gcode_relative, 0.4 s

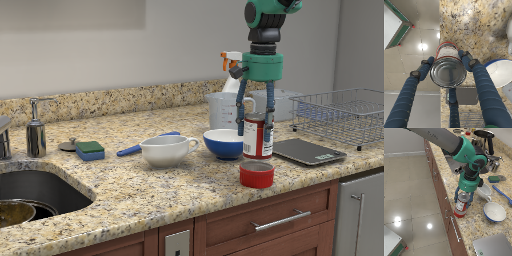R 752 509 1047, 0 0 -100, 0 100 0, 73. Camera -585 466 1391, 96 15 -25, 16 -99 2

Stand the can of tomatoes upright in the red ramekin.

G91 G1 X-1.0 Y-0.1 Z-16.3 A0.0 B0.0 C0.0 S63.8
